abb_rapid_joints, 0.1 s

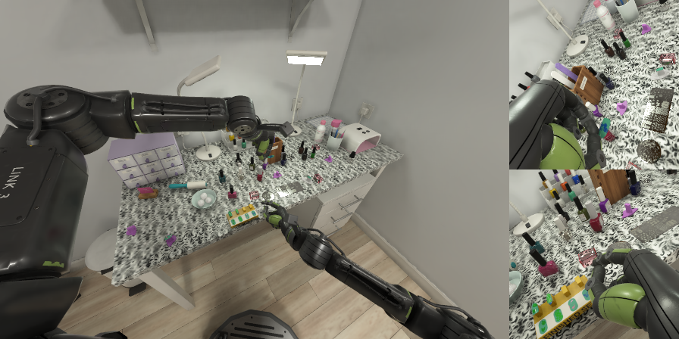R joints 24 33 -60 119 2 -46 113, 427 29 803, 15 83 -53, 98 -21 -7, 0, tips 33 78 95, 29 110 121, 5 40 64, -10 37 59, -22 37 55. L joints 109 26 -105 97 73 -57 62, 552 26 979, 3 -6 -100, -95 31 -4, 0, tips 17 -39 106, 19 -51 108, 6 -44 68, -10 -41 60, -22 -40 54. Torso joints 357. Base. Head 7 42. Camera 105 9 1332, 73 9 -67, 12 -99 0
T_ROB_R: MoveAbsJ [24.4,33.4,-60.1,118.8,2.4,-46.3,112.7], vmax, fine, tool0;
T_ROB_R: g_MoveTo 0.0;
T_ROB_R: Set_thumb [32.8,78.3,94.6];
T_ROB_R: Set_index [29.0,110.2,121.1];
T_ROB_R: Set_middle [5.2,40.3,64.1];
T_ROB_R: Set_ring [-9.8,37.3,58.6];
T_ROB_R: Set_little [-22.1,37.3,54.7];
T_ROB_L: MoveAbsJ [108.8,26.5,-104.9,96.7,72.9,-56.8,62.2], vmax, fine, tool0;
T_ROB_L: g_MoveTo 0.0;
T_ROB_L: Set_thumb [17.4,-38.8,105.8];
T_ROB_L: Set_index [19.3,-50.5,107.8];
T_ROB_L: Set_middle [6.2,-43.6,67.9];
T_ROB_L: Set_ring [-9.8,-41.3,60.0];
T_ROB_L: Set_little [-21.8,-40.2,54.5];
Set_torso [356.9];
Set_base [0.0,0.0,0.0];
Set_head [6.9,42.4];

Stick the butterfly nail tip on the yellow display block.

T_ROB_R: MoveAbsJ [13.5,25.4,-58.2,117.7,-23.0,-48.5,117.0], vmax, fine, tool0;
T_ROB_R: Set_thumb [32.8,77.8,94.9];
T_ROB_R: Set_index [29.1,110.2,121.1];
T_ROB_R: Set_middle [5.2,39.9,64.1];
T_ROB_R: Set_ring [-9.9,37.4,58.5];
T_ROB_R: Set_little [-21.8,37.3,54.9];
T_ROB_L: MoveAbsJ [107.3,31.0,-103.2,96.5,81.3,-50.3,40.2], vmax, fine, tool0;
T_ROB_L: g_MoveTo 0.1;
T_ROB_L: Set_thumb [17.6,-40.6,104.9];
T_ROB_L: Set_index [19.8,-48.8,107.0];
T_ROB_L: Set_middle [5.9,-43.8,67.6];
T_ROB_L: Set_little [-21.5,-40.2,54.6];
Set_torso [358.2];
Set_head [6.8,42.3];
